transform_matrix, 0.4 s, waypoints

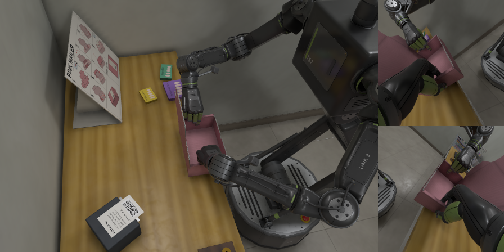R 457 -100 809, 0 7 -100, 3 100 7, 3, tips 15 34 124, 16 60 126, 6 43 73, -10 40 66, -21 39 60. L 454 114 806, -1 -7 -100, 4 100 -7, 0, tips 16 -38 124, 17 -57 124, 6 -45 62, -11 -43 56, -22 -42 51. Base. Camera 688 620 1680, -17 -62 -77, -97 23 4
right matrix: -0.999 0.033 0.000 0.457 0.033 0.997 0.075 -0.100 0.003 0.075 -0.997 0.809; gripper: 0.003; thumb: 0.015 0.034 0.124; index: 0.016 0.060 0.126; middle: 0.006 0.043 0.073; ring: -0.010 0.040 0.066; little: -0.021 0.039 0.060
left matrix: -0.999 0.042 -0.009 0.454 0.043 0.997 -0.071 0.114 0.006 -0.071 -0.997 0.806; gripper: 0.000; thumb: 0.016 -0.038 0.124; index: 0.017 -0.057 0.124; middle: 0.006 -0.045 0.062; ring: -0.011 -0.043 0.056; little: -0.022 -0.042 0.051
base: 0.000 0.000 0.000

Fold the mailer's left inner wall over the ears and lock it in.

right matrix: -1.000 0.005 -0.004 0.489 0.004 0.997 0.075 -0.115 0.005 0.075 -0.997 0.808; gripper: 0.000; thumb: 0.015 0.040 0.124; index: 0.015 0.062 0.126; little: -0.021 0.039 0.059
left matrix: -1.000 0.006 -0.008 0.477 0.006 0.997 -0.070 0.100 0.007 -0.070 -0.997 0.806; thumb: 0.017 -0.057 0.117; index: 0.019 -0.042 0.118; middle: 0.006 -0.045 0.063; little: -0.021 -0.041 0.051
